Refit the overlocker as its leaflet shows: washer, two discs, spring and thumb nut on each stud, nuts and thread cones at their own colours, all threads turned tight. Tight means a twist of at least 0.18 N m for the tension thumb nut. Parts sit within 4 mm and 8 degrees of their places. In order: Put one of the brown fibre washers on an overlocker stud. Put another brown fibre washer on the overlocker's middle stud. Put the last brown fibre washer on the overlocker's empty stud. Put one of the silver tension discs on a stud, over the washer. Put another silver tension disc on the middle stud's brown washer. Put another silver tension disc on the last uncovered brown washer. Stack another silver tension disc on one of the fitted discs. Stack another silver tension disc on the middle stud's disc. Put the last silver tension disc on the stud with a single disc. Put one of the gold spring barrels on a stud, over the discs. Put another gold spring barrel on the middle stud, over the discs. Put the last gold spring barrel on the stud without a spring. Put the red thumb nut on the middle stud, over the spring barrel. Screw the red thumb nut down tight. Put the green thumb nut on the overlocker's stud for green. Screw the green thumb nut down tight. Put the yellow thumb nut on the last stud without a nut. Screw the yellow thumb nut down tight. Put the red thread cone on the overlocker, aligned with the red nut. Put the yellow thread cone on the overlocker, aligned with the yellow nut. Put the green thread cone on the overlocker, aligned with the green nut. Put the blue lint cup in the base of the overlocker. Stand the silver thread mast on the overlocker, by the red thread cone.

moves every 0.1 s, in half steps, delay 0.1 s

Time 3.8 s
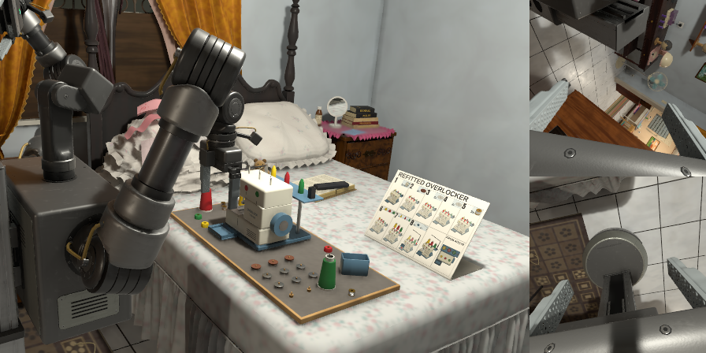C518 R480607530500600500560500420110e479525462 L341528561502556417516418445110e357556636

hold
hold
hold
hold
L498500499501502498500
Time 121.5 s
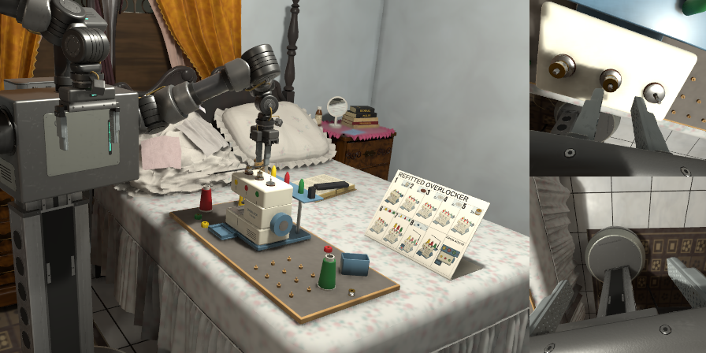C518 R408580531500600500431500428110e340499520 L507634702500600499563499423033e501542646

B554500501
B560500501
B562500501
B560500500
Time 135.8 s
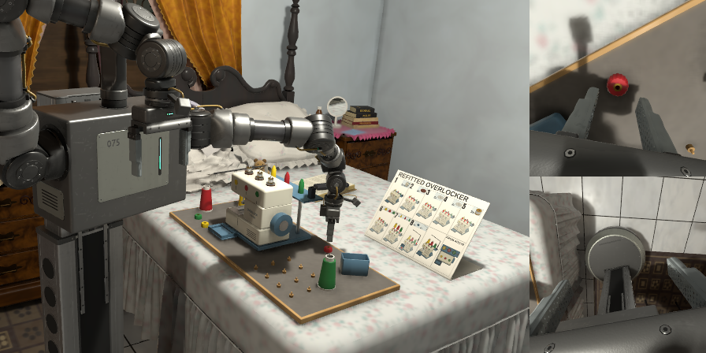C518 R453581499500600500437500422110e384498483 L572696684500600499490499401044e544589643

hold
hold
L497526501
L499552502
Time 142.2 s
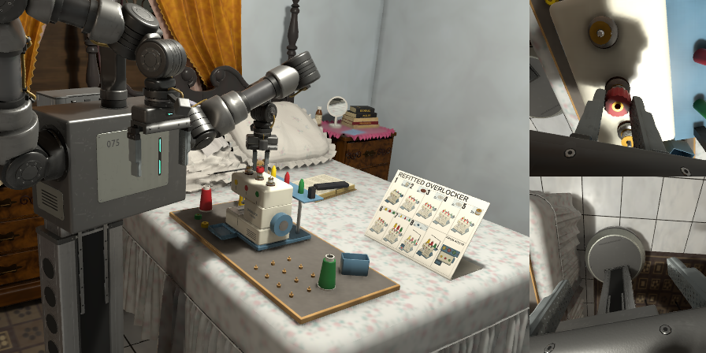C518 R453581499500600500437500422110e384498483 L504641705500600501600500492029e527544658

L497502501501626498500
L497502501500626500500
L497502501500626500500
L497502501500626500500
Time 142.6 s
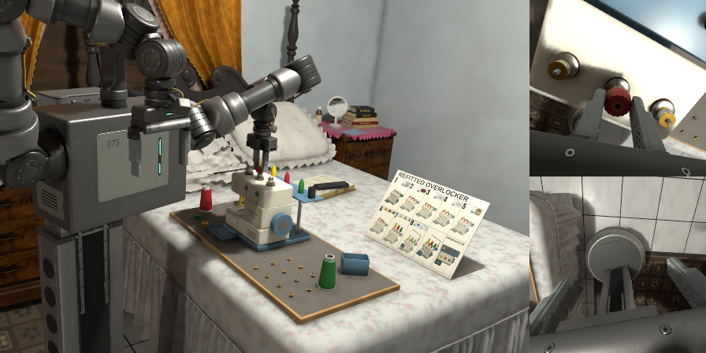C518 R453581499500600500437500422110e384498483 L504641705500600500558500419029e529547658

L497502501498626499500
L497502501498624499500
L497502501500626500500
L497502501500626500500e505494482
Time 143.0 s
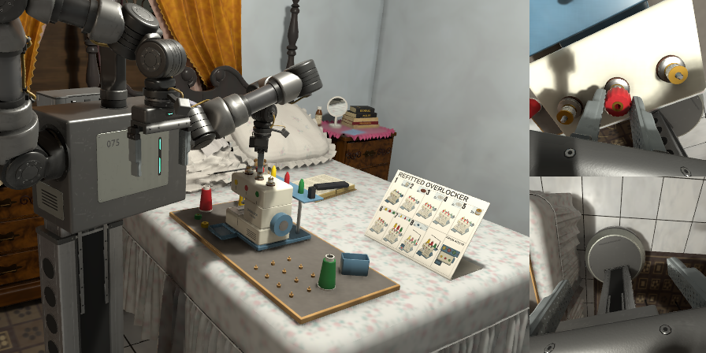C518 R453581499500600500437500422110e384498483 L504641705500600500486500401029e530550658

L497502501498626499500e500482483
L497502501498624499500
L497502501500626500500
L497502501500626500500
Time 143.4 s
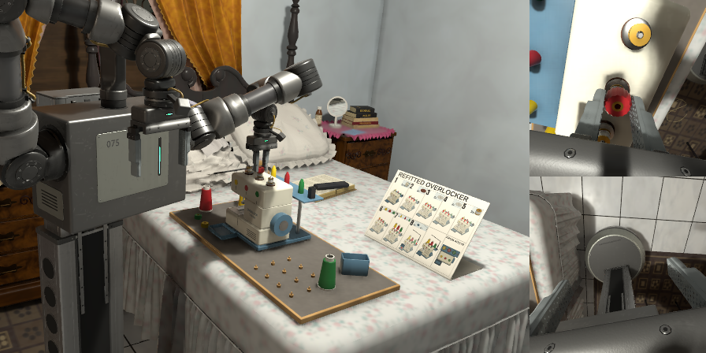C518 R453581499500600500437500422110e384498483 L504641705500600499410500456029e530550658

L496502499500626500500
L496502499500618500500
L497502501500576500500
L497502501500532500500
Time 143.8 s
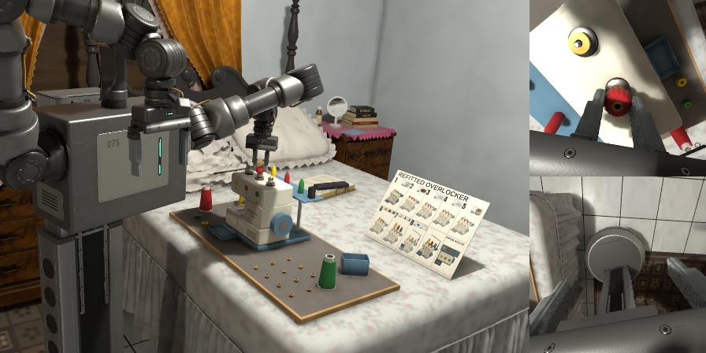C518 R453581499500600500437500422110e384498483 L504642705499600500407499536029e532553657

hold
hold
L497502501500500500512
hold
hold
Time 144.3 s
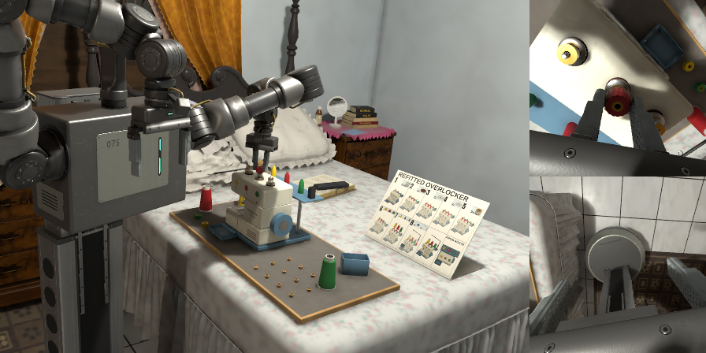C518 R453581499500600500437500422110e384498483 L504642705499600500410499543029e532553657

hold
L499500502500490500500
L499500502500450500500e501482481
L499500502500406500500
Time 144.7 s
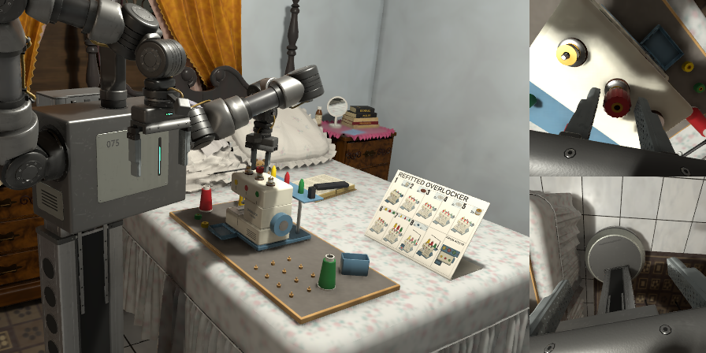C518 R453581498500600500437500422110e384498483 L504642705499600500407499537041e532552657

L498500503500380500500
L498502503500372500500
L498502503500372500500
L499502502501372498500
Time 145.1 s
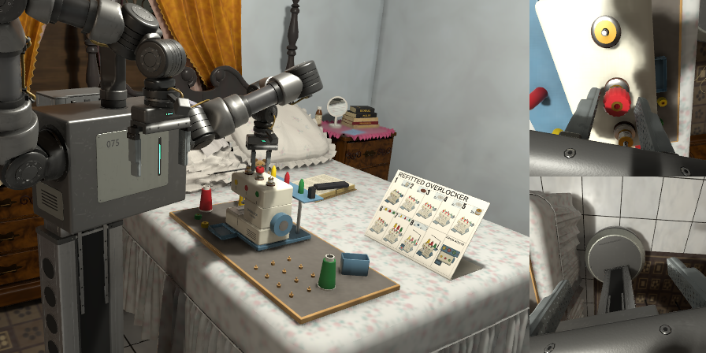C518 R453581498500600500437500422110e384498483 L504642705499600499409499458041e530549658

L499500502501372498500
L496500502500372500500
L496500502500372500500
L498500503500372500500
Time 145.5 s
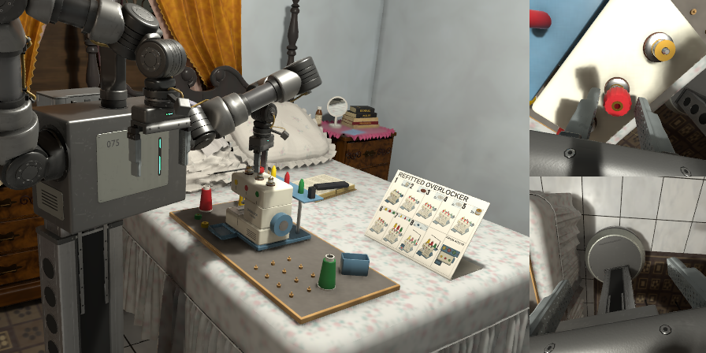C518 R453581498500600500437500422110e384498483 L504642705500600499475500403041e528546658

L499500502500372500500e496476481
L499502502499374502500
L497502501499372502500
L496500502500372500500
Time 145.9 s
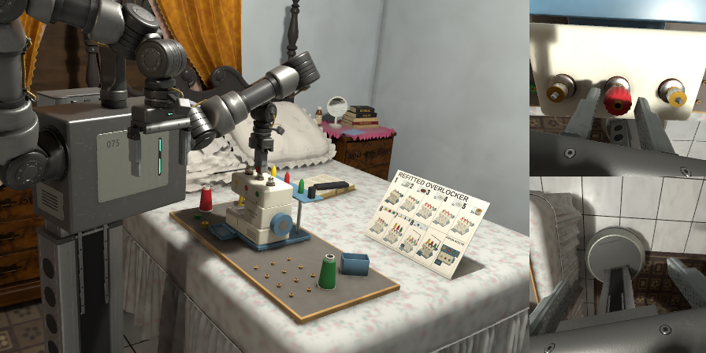C518 R453581499500600500437500422110e384498483 L504641705500600500551500414041e527544658

L499500502500372500500
L498500503500372500500
L499502502499372502500
L497502501499372502500e494476484
